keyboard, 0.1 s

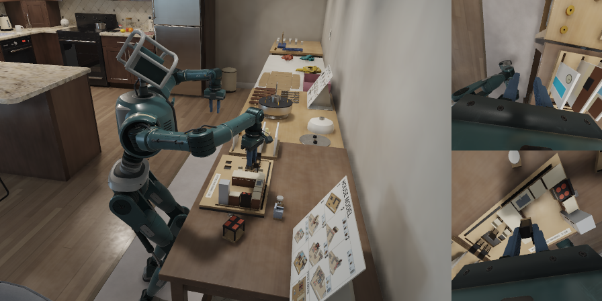R 119 689 1245, -1 100 1, -56 0 -83, 24. L -53 667 1798, -1 100 1, 96 1 -27, 30. Base. Camera 855, 1 46 89, 100 -1 0

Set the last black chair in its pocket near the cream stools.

R> w26 q4 x6
